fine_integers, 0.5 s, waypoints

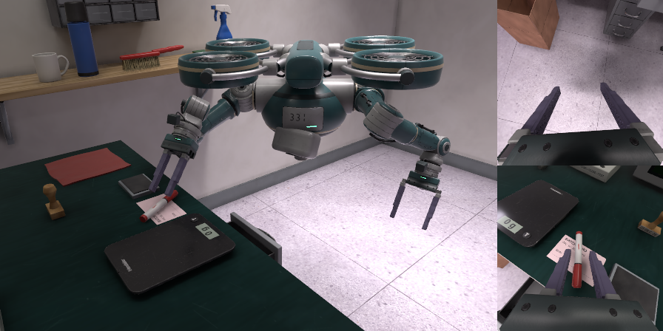R 489 -329 281, 69 -26 -68, -30 -95 6, 36. L 261 316 88, 41 -30 -86, -47 -88 9, 80. Camera 1268 18 715, -90 -15 -42, -15 99 -3
48907,-32940,28125,27006,-3730,11692,3575,26150,31571,8837,27688,-6527,7119,8000

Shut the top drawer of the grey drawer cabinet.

45463,-26744,28265,23297,-2089,14280,3075,26131,31623,8849,27692,-6532,7116,8000
